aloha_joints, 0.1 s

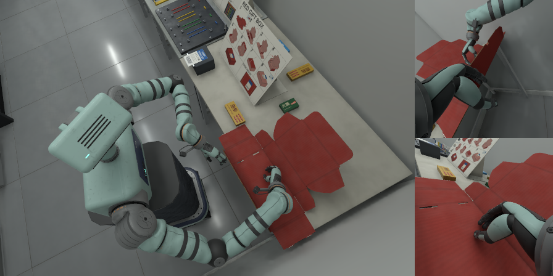R joints 45 37 -20 79 104 -79 7, 564 -151 867, -19 39 -90, 74 66 13, 14, tips 13 26 104, 18 52 106, 4 52 105. L joints 55 38 -67 131 42 -81 91, 368 -34 880, 6 -28 -96, -80 56 -22, 46, tips 12 -11 105, 18 -67 105, 4 -73 104. Torso joints 229. Base. Camera 350 -337 1859, 1 40 -92, 95 -29 -11
[0.958, 0.666, -1.177, 2.292, 0.726, -1.408, 1.588, 0.58, 0.012, -0.011, 0.105, 0.018, -0.067, 0.105, 0.004, -0.073, 0.104, 0.778, 0.646, -0.355, 1.382, 1.822, -1.383, 0.117, 0.17, 0.013, 0.026, 0.104, 0.018, 0.052, 0.106, 0.004, 0.052, 0.105, 0.229, 0.000, 0.000, 0.000]

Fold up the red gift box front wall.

[0.889, 0.748, -1.170, 2.325, 0.677, -1.325, 1.577, 0.56, 0.013, -0.011, 0.105, 0.018, -0.068, 0.106, 0.004, -0.070, 0.105, 0.772, 0.640, -0.360, 1.370, 1.815, -1.382, 0.109, 0.07, 0.013, 0.032, 0.103, 0.018, 0.047, 0.104, 0.004, 0.050, 0.105, 0.228, 0.000, 0.000, 0.000]
